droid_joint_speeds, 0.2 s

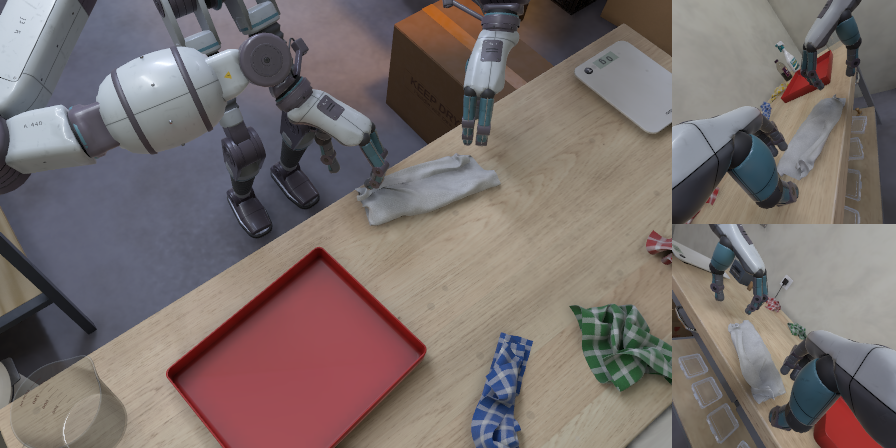R joints 87 57 -74 139 28 -69 56, 588 -94 934, 24 1 -97, 86 46 22, 59, tips 21 19 153, 30 98 155, 6 98 154. L joints 101 68 -86 128 56 -39 23, 636 154 933, 22 -10 -97, -65 73 -22, 58, tips 21 -19 153, 30 -97 155, 6 -97 155. Torso joints 430. Base. Camera 1067 -472 1790, -41 29 -87, 58 81 0

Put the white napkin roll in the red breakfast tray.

[0.11, 0.05, 0.18, -0.15, 0.53, -0.13, 0.21, 0.34, 0.000, -0.034, 0.000, 0.000, 0.035, 0.000, 0.000, 0.035, 0.000, 0.25, -0.10, -0.04, -0.19, 0.35, -0.35, 0.33, 0.35, 0.000, 0.033, 0.000, 0.000, -0.035, 0.000, 0.000, -0.036, 0.000, -0.004, 0.000, 0.000, 0.00]
